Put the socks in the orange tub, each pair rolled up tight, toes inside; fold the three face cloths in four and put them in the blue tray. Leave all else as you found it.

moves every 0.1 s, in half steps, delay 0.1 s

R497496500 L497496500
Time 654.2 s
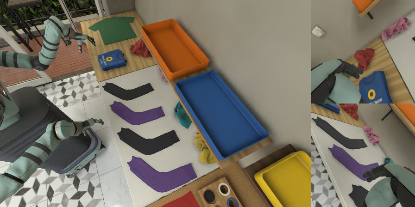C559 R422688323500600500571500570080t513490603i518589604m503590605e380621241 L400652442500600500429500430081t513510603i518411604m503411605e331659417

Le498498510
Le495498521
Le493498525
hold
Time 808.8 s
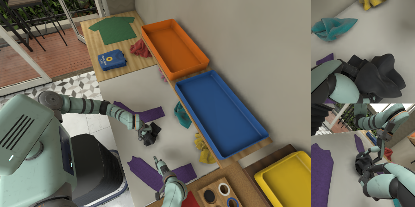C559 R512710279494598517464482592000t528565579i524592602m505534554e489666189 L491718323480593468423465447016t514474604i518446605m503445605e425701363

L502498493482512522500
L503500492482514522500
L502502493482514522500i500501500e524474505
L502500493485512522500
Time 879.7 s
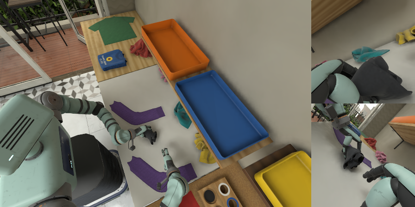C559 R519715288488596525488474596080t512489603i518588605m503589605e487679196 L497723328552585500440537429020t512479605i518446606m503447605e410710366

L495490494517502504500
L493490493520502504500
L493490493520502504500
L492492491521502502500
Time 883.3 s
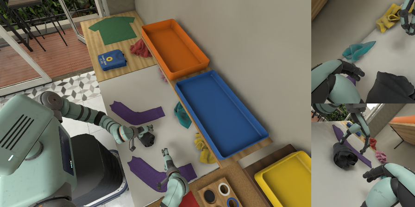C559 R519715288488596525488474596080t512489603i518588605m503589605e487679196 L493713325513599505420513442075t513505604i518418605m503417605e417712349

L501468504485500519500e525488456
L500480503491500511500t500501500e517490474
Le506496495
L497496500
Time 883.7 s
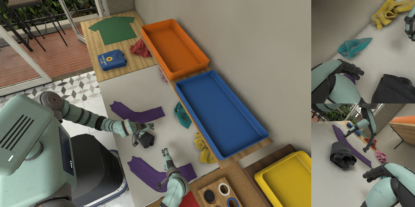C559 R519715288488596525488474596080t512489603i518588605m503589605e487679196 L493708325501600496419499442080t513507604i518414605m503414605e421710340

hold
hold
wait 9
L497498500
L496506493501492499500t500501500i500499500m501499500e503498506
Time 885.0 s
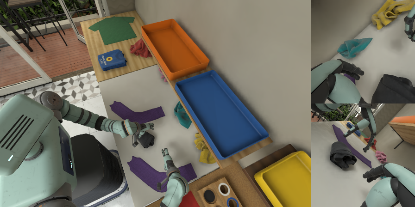C559 R519715288488596525488474596080t512489603i518588605m503589605e487679196 L493708325502600497419499442080t513507604i518414605m503414605e421710340

L495516486503484497500t500502500i500498500m501498501e504498507
L495518483504480496500t500502499m500498500e504498504
L496518484504480496500i500499500m500498500e503498500
L495518483502480496500t500502499i500498499m500498499e503498497
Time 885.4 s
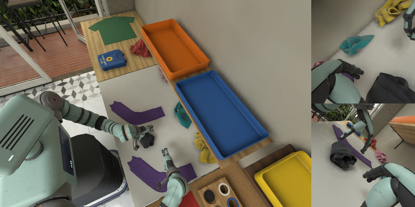C559 R519715288488596525488474596080t512489603i518588605m503589605e487679196 L492711322504600499425502434081t513508604i518413605m504412605e421710341

L495520483502482496500m500498500e503498497
L496520490503490497500e503498506
L499520499501496499500
L499522501
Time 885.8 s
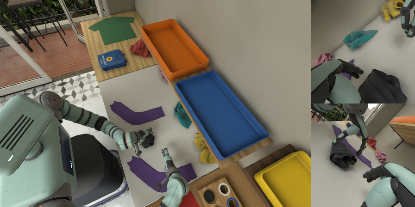C559 R519715288488596525488474596080t512489603i518588605m503589605e487679196 L492716319506600502434506425081t513510603i518411604m503410605e421710340

L497522503501500499500
L497520503
L499520501t500498501i499502501m500503500
L497512500501500499500
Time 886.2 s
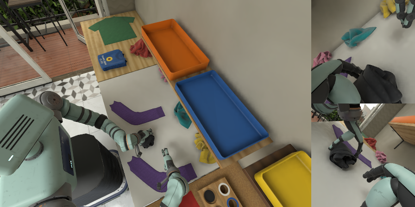C559 R519715288488596525488474596080t512489603i518588605m503589605e487679196 L492722319507600503434507425081t512510603i518411604m503410605e420710344

L497500500502500496500t500496501i500505501
Lt500494501i500504501
L499496501503500497500t500488502i500506501m500502500
Lt500483502i500509502m500505501
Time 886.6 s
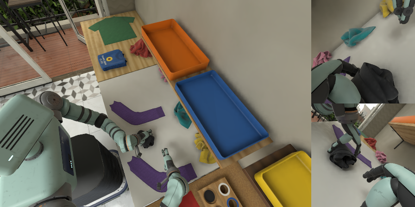C559 R519715288488596525488474596080t512489603i518588605m503589605e487679196 L492723319509600504434509425079t513506604i518416605m504413605e420710345

L497498500501500499500t501482501i500511502m500507501
L497498500503500497500t501486500i500509501
Lt501491499i500506500m500504500
L499498501503500497500t500493498i500506499m500505499
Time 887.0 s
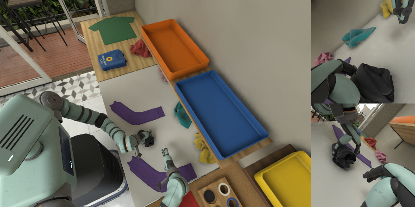C559 R519715288488596525488474596080t512489603i518588605m503589605e487679196 L492723319510599506435511425053t513488606i518426607m504419606e420710345

Lt500491498i500509498m500509499
L497498500503500497500t500495498i500506498
Lt500498500
L497498500503500497500t500503500i500499500m500502500
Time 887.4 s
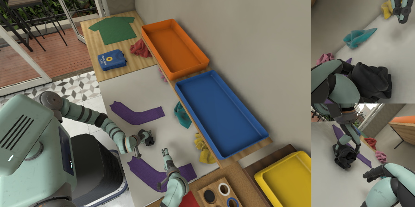C559 R519715288488596525488474596080t512489603i518588605m503589605e487679196 L493724319512599509435514426037t513480604i517435606m504427605e420710346

Lt499507501i500498500m500503500
L496496501501500499500t499508500i500497500
L496496501503500497500t500505500i500501500m500505500
L499498501t500502500
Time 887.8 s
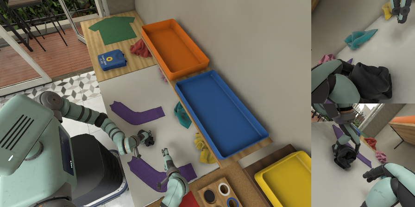C559 R519715288488596525488474596080t512489603i518588605m503589605e487679196 L492724319513599510435516426042t513486604i518433605m504430605e420710346

L499498501503500497500t500497500m500502500
L497498500t500498500
L497498500502500496500t500492500i500504500m500502500
Lt501487498i500509499m500505499
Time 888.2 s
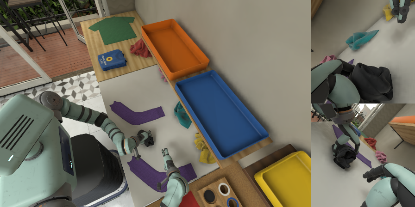C559 R519715288488596525488474596080t512489603i518588605m503589605e487679196 L492724319515598512435519426041t513487604i517434605m504433605e420710346

L499498501503500497500t501483497i500511498m500506499
Lt501485497i500510498m500507499
L497498500501500499500t501489497i500508498m500506499
L497498500503500497500t501491498i500507499m500506499
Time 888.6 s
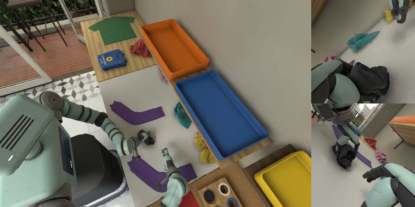C559 R519715288488596525488474596080t512489603i518588605m503589605e487679196 L493724319517598514436522426021t513474603i518443604m504438604e420710347

Lt500492498i500507499m500505499
L497498503501500499500t500491498i500507499m500505500
Li500507498m500505499
Lt501490497i500508498m500505499
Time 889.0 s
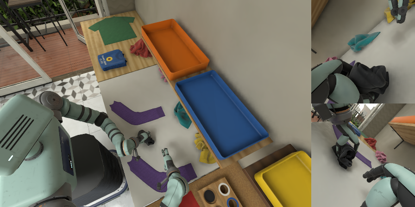C559 R519715288488596525488474596080t512489603i518588605m503589605e487679196 L493724319518597515436524427015t514472603i518446604m504442604e420710347

Lm500505499
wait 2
Lt500491498i499506499
Lt500493498i499505499m500503499
Lt500494498
Lt500496499i500504499m500502500
Lt500497500i500502500e508494506
L500494503490502507500t499498500
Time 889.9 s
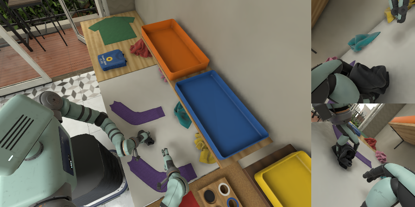C559 R519715288488596525488474596080t512489603i518588605m503589605e487679196 L493724320518597515436524427015t514473603i517446605m504444605e420710347

L501492504477506516500t499503500i500498500m500501500
L503492506471510521500t499502500i500499500
L501492507471510521500m500502500
L501490504472508520500t500497500i500501500m500501500e507494502
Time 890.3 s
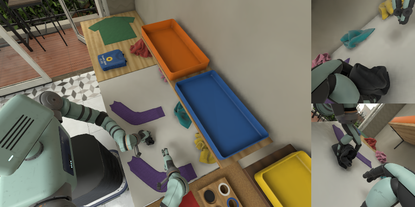C559 R519715288488596525488474596080t512489603i518588605m503589605e487679196 L493723320508600501431506428021t513477604i518444605m504444605e421709348

L501492504474506519500t500491498i500505499m500503499
L503492506476506519500t501485496i500509498m500504498e513490505
L503494506478508517500t501486496m500505498e519486515
L503492506478508517500t501490497i500506498m500503499e520482522
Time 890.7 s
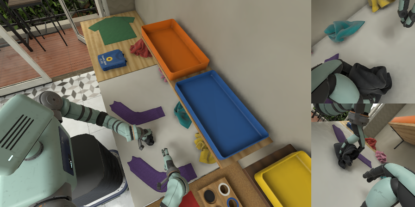C559 R519715288488596525488474596080t512489603i518588605m503589605e487679196 L493722320492598481428482433015t513474604i518447605m504445605e422708348

L501492507476508519500t500493498i500504499e521478526
L501492507476508519500t500495499i500502500m500502500e521474532
L503494506476506519500t500497499i500501500m500501500e521472532
L503494506479506519500t500498500i500501500e523470534
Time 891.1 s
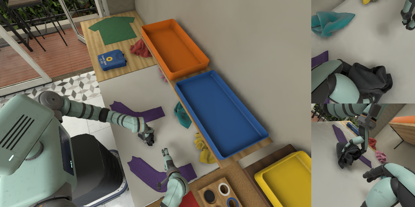C559 R519715288488596525488474596080t512489603i518588605m503589605e487679196 L494721321477591466429460442014t513473604i518447605m503446605e427704353

L503496506481508520500e524468532
L501498504479508522500t500498500i500501500e523466528
L501496504479508522500e522466524
L501496504479508522500i500501500m500501500e522466521
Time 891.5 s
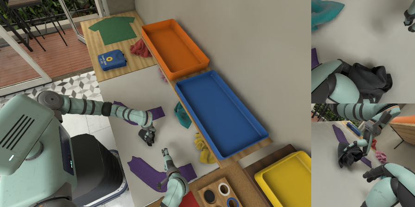C559 R519715288488596525488474596080t512489603i518588605m503589605e487679196 L494721321461580454434441454017t513475605i518447605m503445605e431697360

L501498504479508522500t500498500e522468515
L503498506481508520500i500501500
L501498504481508520500
L499498501487506512500t500497499m500502500
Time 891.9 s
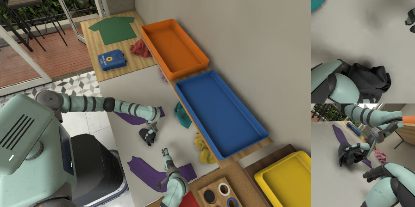C559 R519715288488596525488474596080t512489603i518588605m503589605e487679196 L495721322445564446443425468018t513476605i518446605m503445605e436690363

hold
hold
hold
hold
